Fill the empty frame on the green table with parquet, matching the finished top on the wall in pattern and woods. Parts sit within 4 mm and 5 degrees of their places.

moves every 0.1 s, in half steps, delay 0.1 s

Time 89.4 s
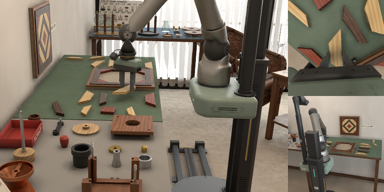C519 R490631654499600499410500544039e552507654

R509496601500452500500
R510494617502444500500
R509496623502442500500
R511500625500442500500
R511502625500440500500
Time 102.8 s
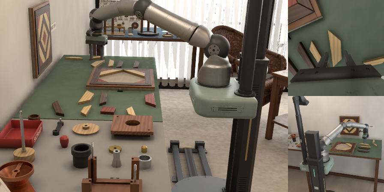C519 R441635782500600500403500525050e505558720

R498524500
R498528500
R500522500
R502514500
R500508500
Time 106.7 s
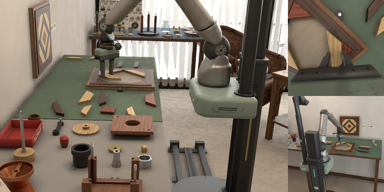C519 R464633696500600500430500429039e529516674

hold
hold
hold
R500502500498500502500
R502508500
R502510502496500504500
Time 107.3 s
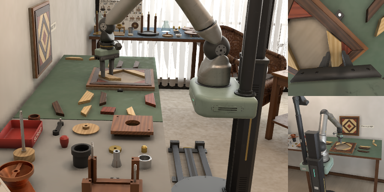C519 R464633696499600499430499429039e529516675

R500510500493500507500
R500508502493500507500
R498510500495500506500
R496510498496500504500
R496508496
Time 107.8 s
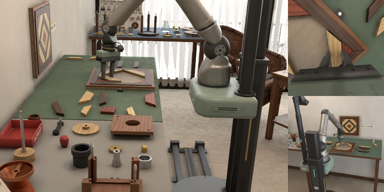C519 R463637696494600494430491429039e529516678

R496506498
R498502500500500500510
R500500500500500500506
hold
hold
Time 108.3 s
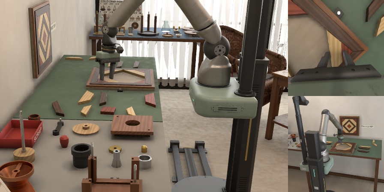C519 R463637696494600493430491429045e528516678

hold
hold
R500488500
R500476498502500498505
R497470490504504496500
R492474475502510496500
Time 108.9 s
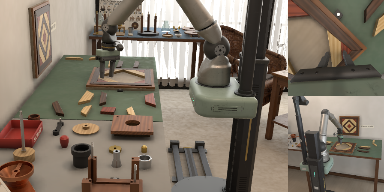C519 R462632694496600495428493431045e530515677

R486484453502522496500
R480494430502534496500
R474498405502544496500
R469498393502552496500
R468502385502556496500
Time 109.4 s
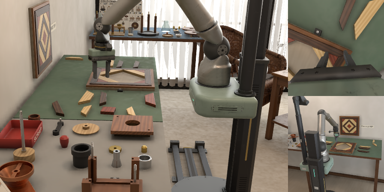C519 R457631674498600498409497458050e529518663

R468508387500558496500
R469512395500552498500
R474514409502544498500
R480512430500534500500
R486510453500524500500
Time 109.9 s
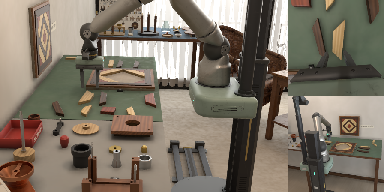C519 R449634646500600500400500504050e526527646

R492506475500514500500
R497504486500506500500
hold
hold
hold
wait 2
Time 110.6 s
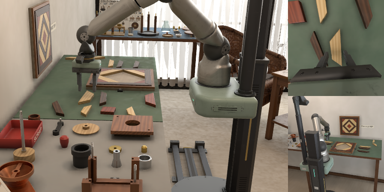C519 R448634643500600500400500509050e525529643

R500512500
R500524500
R500528502
R500524502
R500516500
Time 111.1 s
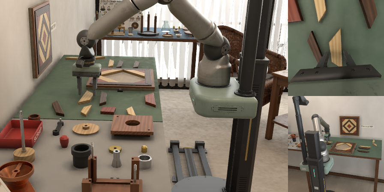C519 R448640644500600500400500509050e523531643

R500508498
hold
hold
R500500500500500500460
R500500500500500500460
R500500500500500500460
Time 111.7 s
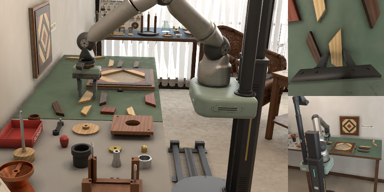C519 R448641644500600500400500509039e523532642

R500500500500500500490
R500500500500500500490
R500500500500500500490
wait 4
R500482500
R500464502
R505454506500502500500
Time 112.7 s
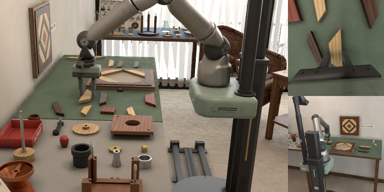C519 R448636644500600500400500509039e525530643

R515458517500506500500e526474504
R531474533500512500500
R546492548500518500500
R557496563500522500500
R568494574500528500500
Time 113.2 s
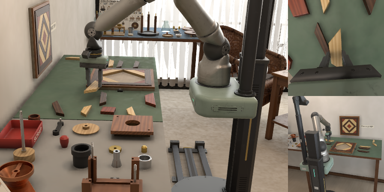C519 R458631654499600500402500522039e533521647

R573496579500530500500
R573498581500530498500
R571502580500530498500
R572504578500528500500
R572504578500528500500
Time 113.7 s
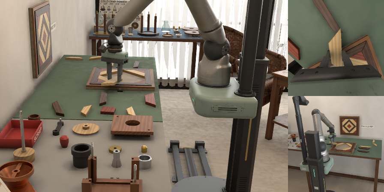C519 R480631679499600499414500551039e542511656

R570506578502530498500
R564508572502526498500
R557506561500522498500
R544506548500518500500
R529506533500512500500
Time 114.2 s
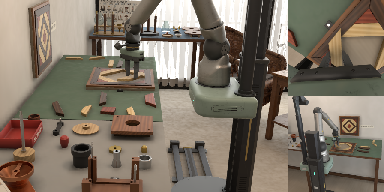C519 R495633694499600499426500568039e547507664

R517502517500506500500
R507500509
R504500504502502500500
hold
hold
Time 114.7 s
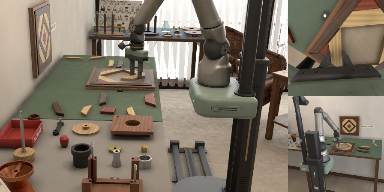C519 R497633697499600500429499570039e548506665

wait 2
R500502498498500498500
R500506498496500496500
R498510500494500495500
R498510502493500493500
R500510500493500493500
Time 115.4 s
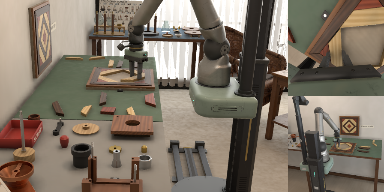C519 R497635697503600496429505570039e544508666

R502510498494500495500
R504510496496500496500
R502510496
hold
R502500500500500500510
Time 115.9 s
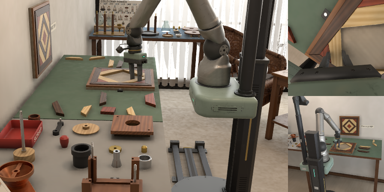C519 R498637696507600493429509570039e541510666

R500500500498500500506
R500500500
hold
hold
hold
R500488500502500500500
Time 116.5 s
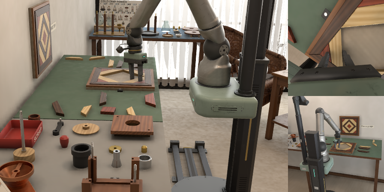C519 R498637696507599492429510570045e541510666

R498476498504498502491
R495470492504496504500
R490474481502492504500
R477484460502484502500
R463494441502476502500
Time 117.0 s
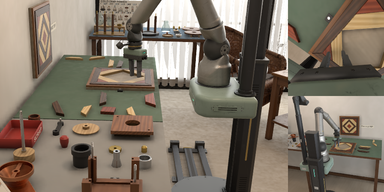C519 R496631693504600495426506567036e547507665

R453498422502466504500
R445498411502458504500
R442498405502456504500
R442502405502456504500
R444506405502456504500
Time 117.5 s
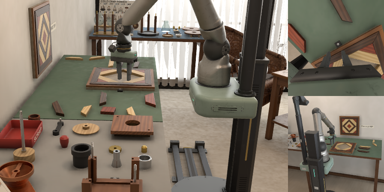C519 R481631670502600498407503536036e544511655

R442510405502458504500
R447512413500462504500e474532458
R454512424500466502500e475530464
R467510443500474500500
R475508462500482500500
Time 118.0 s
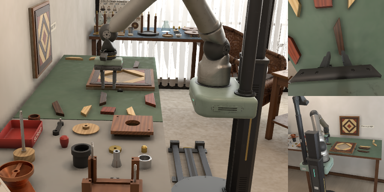C519 R467633646500600500400500500036e537519645

R486506479498490502500
R493504489
R498500498
R500500498500500500500
hold
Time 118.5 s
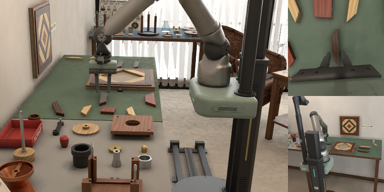C519 R465634642500600499400500493036e536520644

hold
hold
R500512502
R502524502
R502526500
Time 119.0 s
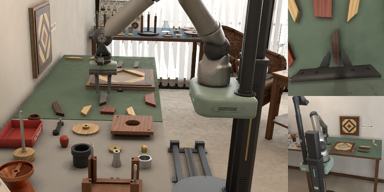C519 R465638642500600499400500493036e535521644

R500522500
R500516500
R500508500
R500502500
hold
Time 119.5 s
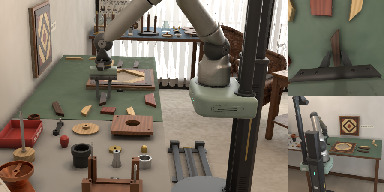C519 R465641642500600499400500493036e533522643

R500500500500498500465
hold
hold
hold
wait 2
R500482500
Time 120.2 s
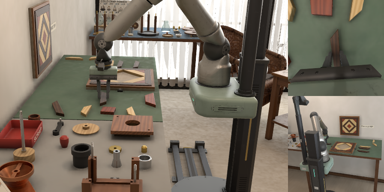C519 R465640642500600500400500492024e533522643

R500464502
R499456510500498500500
R502460520500494500500
R504474543500486500500
R504490565500478500500
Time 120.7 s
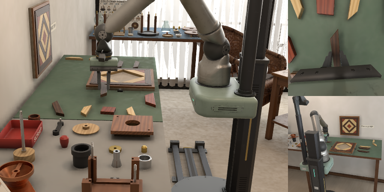C519 R465631647499600499401499487024e537517648

R505498585500472498500
R507496599500466498500
R509496603500462500500
R509500603502462500500
R509504603502464500500
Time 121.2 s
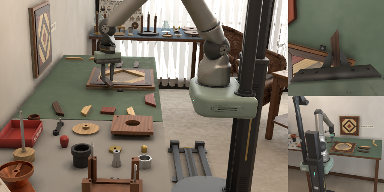C519 R468631674500600500410500456024e535513663

R507506603500464500500
R508506595500466500500
R507508581500472500500
R505508563500478500500
R502506544500484500500
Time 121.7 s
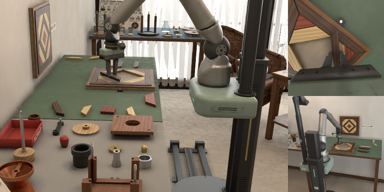C519 R470633699500600499428500431024e533513675

R502502524502492500500
R501500510502496500500
R500500504
hold
hold
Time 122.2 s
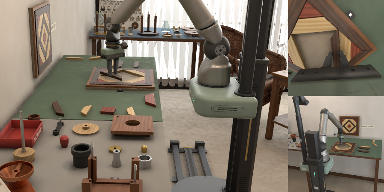C519 R470633701500600500430500429024e532513677

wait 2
R500502500496500498500
R500506500494500495500
R502510500493500491500
R500510502493500493500
R494506503
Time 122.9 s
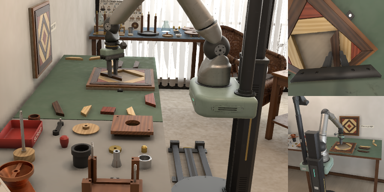C519 R470635701505600496430500429024e529515679

R494504503500500500500
R496506502506500505500
R498508500507500509500
R500508498507500507500
hold
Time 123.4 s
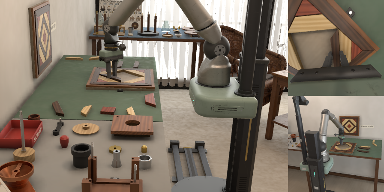C519 R469636702501600498430500429024e529515678

R500502498502500502510
R500500500500500500506
hold
hold
hold
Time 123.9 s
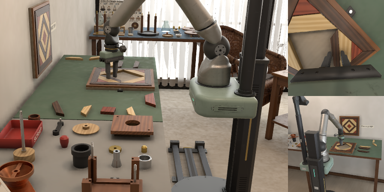C519 R468637702501600500430500429030e529516677

hold
R500490500
R500478498500500500505
R497472490500502502500
R490476479
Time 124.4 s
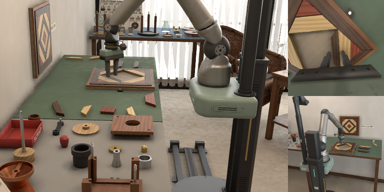C519 R468633701500600500430500429035e531514677

R480486458500504500500
R467494437500508498500
R459498416500512500500e486518451
R454498402500512500500
R451496397500512500500
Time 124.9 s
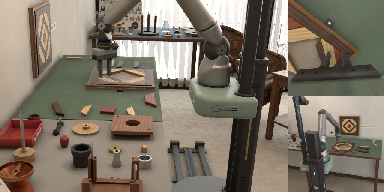C519 R458630679500600500423500436035e529517667

R451500397500514500500
R453502398500514500500
R451502397500514500500
R450502399500514502500
R451504397500512502500
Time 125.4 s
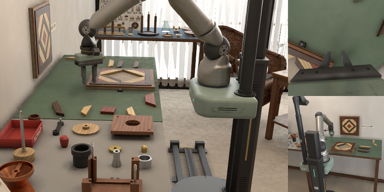C519 R445631654500600500416500446035e523526653

R451504397498512500500
R451506397498514500500
R453508398500514502500
R452510400500512502500
R454512408498510500500
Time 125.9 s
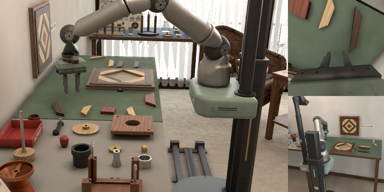C519 R430633622500600500409500458035e515543641

R461510420498510500500
R471508439500508502500
R480506458500506502500
R488504477
R493502489
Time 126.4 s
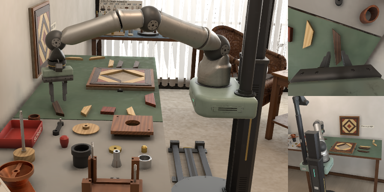C519 R424634610500600500407500463035e509558636

hold
hold
hold
hold
hold
R498512502500502500500
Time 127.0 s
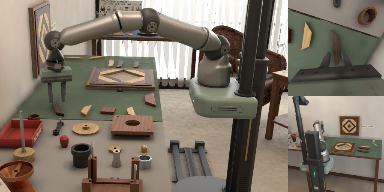C519 R424634610500600500407500463035e509559637

R498524502
R498528502500502500500
R500522500
R500516500
R500510498
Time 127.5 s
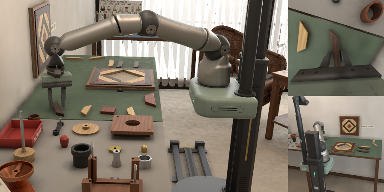C519 R424641610500600500407500464035e508561636

R500504500
hold
hold
R500500500500500500465
hold
hold
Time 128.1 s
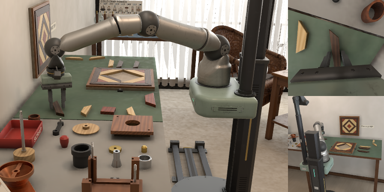C519 R424641610500600500407500464025e508561636

hold
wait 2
R500482500
R500462502
R505454510
R512460521500498500500
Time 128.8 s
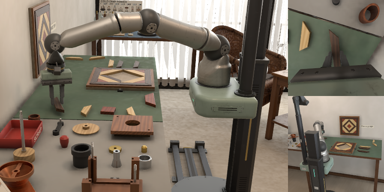C519 R424634611500600500407500464024e509557637

R525476540500494500500
R537490563500494500500
R549494583500492498500
R558492595500490498500e542420526
R561496602502488500500e541426532
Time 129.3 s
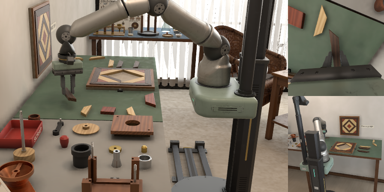C519 R435631629500600499409499458024e518538642

R561498602502488500500e537434539
R559500603500490498500
R559498603500490498500
R559500602502490500500
R559500602502490500500
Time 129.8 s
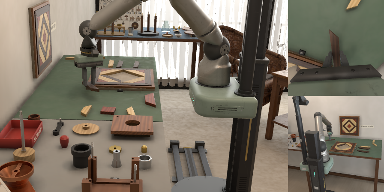C519 R452631658499600500414499448024e528521655

R559500602500488498500
R559502602500488498500
R559502602500490500500
R561502602500490500500
R559502602500490498500
